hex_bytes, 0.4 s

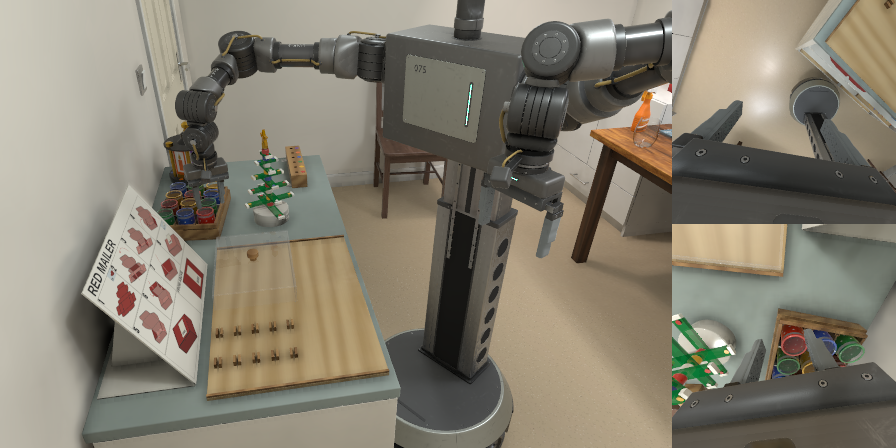R -368 671 1236, -5 99 9, -88 0 -47, 55. L 288 443 693, 0 100 0, -55 0 84, 110. Base. Camera 801, -1 52 85, 100 1 0

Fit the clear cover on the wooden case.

CC271678D82A8849BC803800800800800800800000800800800
